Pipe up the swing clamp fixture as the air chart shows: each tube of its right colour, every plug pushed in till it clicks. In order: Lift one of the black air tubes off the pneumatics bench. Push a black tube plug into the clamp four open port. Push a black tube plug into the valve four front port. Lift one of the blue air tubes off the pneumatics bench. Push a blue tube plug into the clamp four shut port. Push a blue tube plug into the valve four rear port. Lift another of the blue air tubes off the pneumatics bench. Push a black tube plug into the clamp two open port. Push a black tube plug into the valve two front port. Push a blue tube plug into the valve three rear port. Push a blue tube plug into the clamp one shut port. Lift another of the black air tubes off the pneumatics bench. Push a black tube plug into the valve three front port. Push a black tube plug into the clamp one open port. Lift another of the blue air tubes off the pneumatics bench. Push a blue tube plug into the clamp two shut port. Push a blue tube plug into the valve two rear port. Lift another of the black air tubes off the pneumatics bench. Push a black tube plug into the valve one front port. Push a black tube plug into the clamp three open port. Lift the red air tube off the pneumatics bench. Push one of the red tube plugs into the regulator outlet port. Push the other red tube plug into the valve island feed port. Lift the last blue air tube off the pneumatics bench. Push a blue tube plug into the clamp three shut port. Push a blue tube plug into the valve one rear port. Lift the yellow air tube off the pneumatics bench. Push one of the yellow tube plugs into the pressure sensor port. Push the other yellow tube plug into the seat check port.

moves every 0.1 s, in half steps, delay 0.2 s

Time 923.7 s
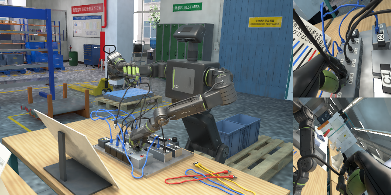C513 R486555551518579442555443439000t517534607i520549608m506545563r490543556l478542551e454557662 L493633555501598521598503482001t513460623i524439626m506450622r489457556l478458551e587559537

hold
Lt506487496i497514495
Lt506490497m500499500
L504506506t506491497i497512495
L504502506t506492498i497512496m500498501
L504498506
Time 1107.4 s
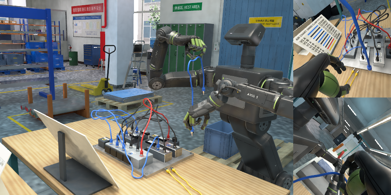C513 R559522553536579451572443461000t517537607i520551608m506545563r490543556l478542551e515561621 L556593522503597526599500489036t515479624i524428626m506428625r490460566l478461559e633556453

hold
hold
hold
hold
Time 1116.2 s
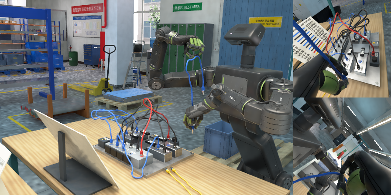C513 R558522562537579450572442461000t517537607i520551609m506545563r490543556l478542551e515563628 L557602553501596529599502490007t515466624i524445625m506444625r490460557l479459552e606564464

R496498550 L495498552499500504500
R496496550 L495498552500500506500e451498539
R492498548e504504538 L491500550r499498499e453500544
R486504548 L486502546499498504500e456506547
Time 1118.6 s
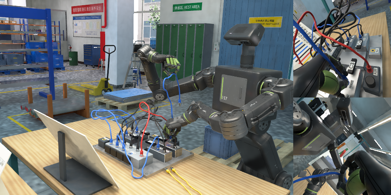C513 R536547587537579451572442461000t517537607i520551609m506545563r490543556l478542551e523584650 L534626579488596526599515492006t515466624i524446625m505445625r490457556l478458551e584580489

hold
hold
hold
hold
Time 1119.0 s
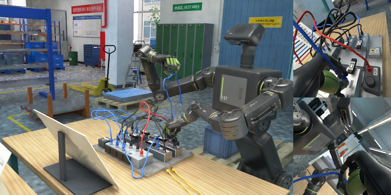C513 R536547587537579451572442461000t517537607i520551609m506545563r490543556l478542551e523584650 L534626578488596526599515492005t515466624i524446625m506444625r490457556l478458551e584580489

Lt502484495
hold
L503500499
Lt501485495m500508497
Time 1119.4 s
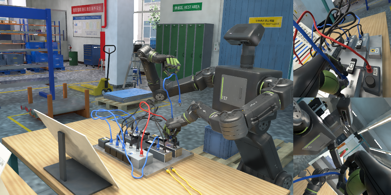C513 R536547587537579451572442461000t517537607i520551609m506545563r490543556l478542551e523584650 L534626579488596526599515492006t515466624i524446625m506444625r490457556l478458551e584580489

Lt501486495m500507497
Lt501486496
Lt501487496i498508498
Li498507498
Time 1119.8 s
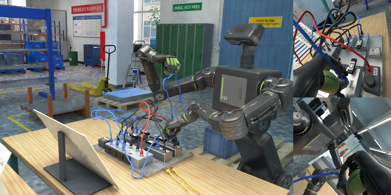C513 R536547587537579451572442461000t517537607i520551609m506545563r490543556l478542551e523584650 L534626579488596526599515492006t515466624i524446625m506444625r490457556l478458551e584580489

Lt501488496
Lt501489497m500506498
Lt501490498i498506498m500505498
Lt501491498i499505498
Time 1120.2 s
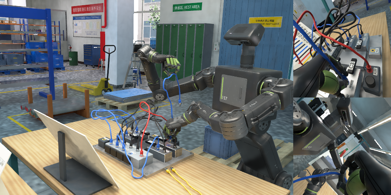C513 R536547587537579451572442461000t517537607i520551609m506545563r490543556l478542551e523584650 L534626578488596526599515492006t515467624i524446626m506444626r490457556l478458551e584580489

Lt501492498
Lt501493498m500504498r500500501l501500501
Lt501494499i499504499m500504499r500501503l501501502
Lt500495499i499503499m500503499r500501504l501501503
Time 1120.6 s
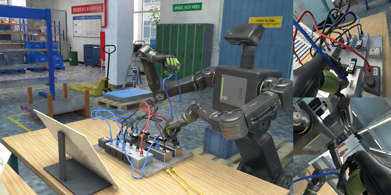C513 R536547587537579451572442461000t517537607i520551609m506545563r490543556l478542551e523584650 L534626578488596526599515492007t515467625i525447626m506445626r490457556l478458551e584580489

Ll500501503
Lr500501503l500501503
R501500498 L499500497501500498500t500495499r500501503
R498502495 L496502494500500496500l501501502
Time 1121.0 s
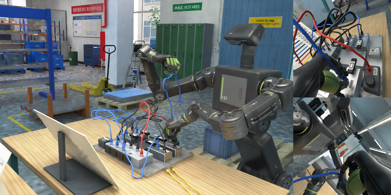C513 R536547587537579451572442461000t517537607i520551609m506545563r490543556l478542551e523584650 L534626578488596526599515492007t515468625i525447626m507444626r490459561l478460556e584580489

R497504492 L493502491498500493500t500496499r500500502
R495504492 L493502491499500491500
L496502494l500500501e495490502
R501498496e499496504 Lr500500501e495490502
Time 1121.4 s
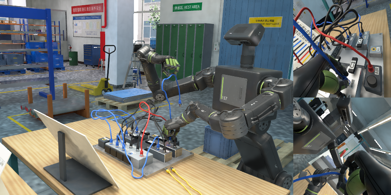C513 R535548586537579451572442462000t517537607i520551609m506545563r490543556l478542551e523584649 L533627577493597525599510492007t515468625i525447626m507445626r490459563l479461557e584579489

L501498498500500500500
Lr500500501
hold
R503498499 Lr500500501
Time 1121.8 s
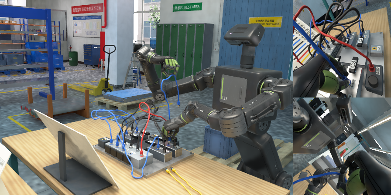C513 R534548586537579451572442461000t517537607i520551609m506545563r490543556l478542551e523584650 L533627577493597525599509492007t515468625i525447626m507445626r490460563l478461558e583578489

Ll501500501
R504498495
hold
hold
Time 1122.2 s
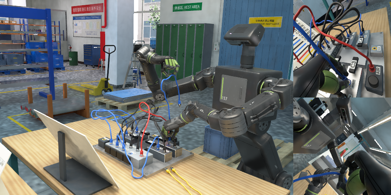C513 R534548585537579451572442461000t517537607i520551609m506545563r490543556l478542551e523584649 L533627577493597525599509492007t515468625i525447626m507445626r490460564l479461558e583578489

hold
hold
hold
hold
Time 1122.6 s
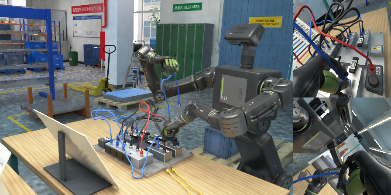C513 R534548585537579451572442461000t517537607i520551609m506545563r490543556l478542551e523584649 L533627577493597525599509492007t515468625i525447626m507445626r490460564l479461558e583578489

hold
hold
hold
hold
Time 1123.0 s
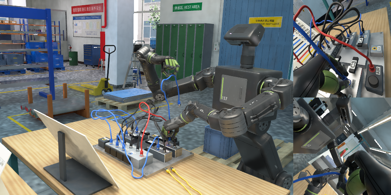C513 R534548585537579451572442461000t517537607i520551609m506545563r490543556l478542551e523584649 L533627577493597525599509492007t515468625i525447626m507445626r490460564l479461558e583578489

hold
hold
hold
hold
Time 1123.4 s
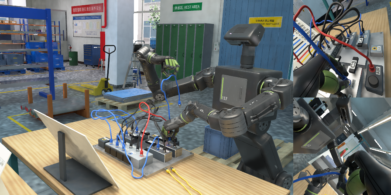C513 R534548585537579451572442461000t517537607i520551609m506545563r490543556l478542551e523584649 L533627577493597525599509492007t515468625i525447626m507445626r490460564l479461558e583578489

hold
hold
hold
hold
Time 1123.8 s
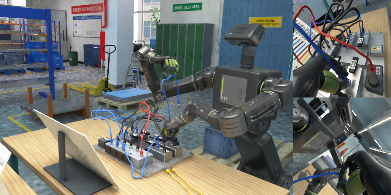C513 R534548585537579451572442461000t517537607i520551609m506545563r490543556l478542551e523584649 L533627577493597525599509492007t515468625i525447626m507445626r490460564l479461558e583578489

hold
hold
hold
hold
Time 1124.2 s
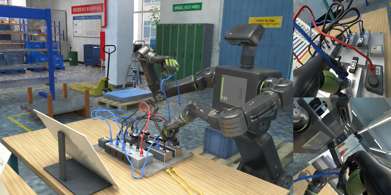C513 R534548585537579451572442461000t517537607i520551609m506545563r490543556l478542551e523584649 L533627577493597525599509492007t515468625i525447626m507445626r490460564l479461558e583578489

hold
hold
hold
hold
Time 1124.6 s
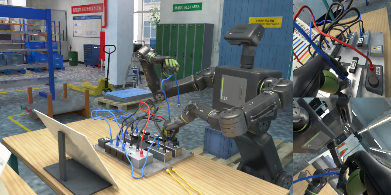C513 R534548585537579451572442461000t517537607i520551609m506545563r490543556l478542551e523584649 L533627577493597525599509492007t515468625i525447626m507445626r490460564l479461558e583578489

hold
hold
R502500501 L500500500499500497500
L499502502498500495500
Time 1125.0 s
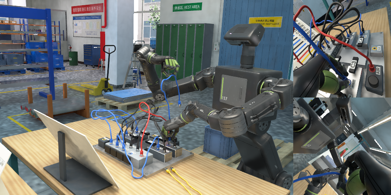C513 R534548585537579451572442461000t517537607i520551609m506545563r490543556l478542551e523584649 L533627577493597525599509492007t515468625i525447626m507445626r490460564l479461558e583578489

R502502501 L500502500
R503502499 L503502499
R503504499 L503504499
R503504499 L503506499
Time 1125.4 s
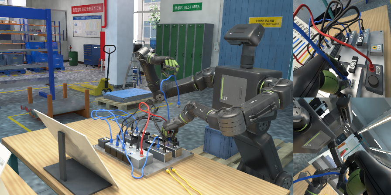C513 R534549586537579451572442461000t517537607i520551609m506545563r490543556l478542551e523584650 L532628577495597523599507492007t515468625i525447626m507445626r490460564l479461558e582577490

R503506499 L503508499
R504504500 L503508499
R504502500
hold
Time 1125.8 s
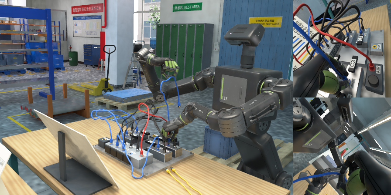C513 R534551585537579451572442462000t517537607i520551609m506545563r490543556l478542551e524585650 L532629577495597524599507492007t515468625i524447626m507445626r490460564l479461558e583578490

hold
hold
hold
hold
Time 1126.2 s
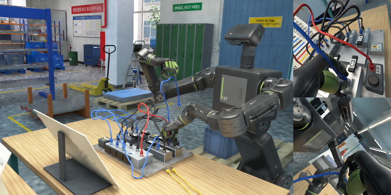C513 R534551585537579451572442461000t517537607i520551609m506545563r490543556l478542551e524586650 L532629577495597524599507492007t515468625i524447626m507445626r490460564l479461558e583578490

L504506500
L504508500
L504510500
L504510500
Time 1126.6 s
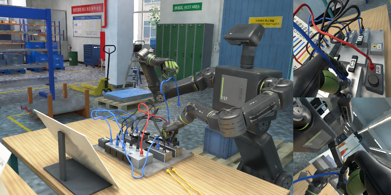C513 R534551586537579451572442461000t517537607i520551609m506545563r490543556l478542551e524586650 L532630577495597524599507492007t515468625i524447626m507445626r490460564l479461558e583579490

L504510500
L507510498
hold
hold
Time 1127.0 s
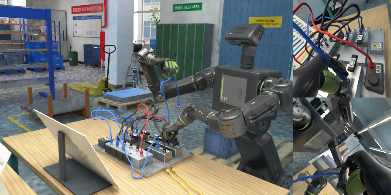C513 R534551585537579451572442461000t517537607i520551609m506545563r490543556l478542551e524586650 L532631577495597524599507492007t515468625i524447626m507445626r490460564l479461558e583579490

L504506500
hold
hold
L504508500
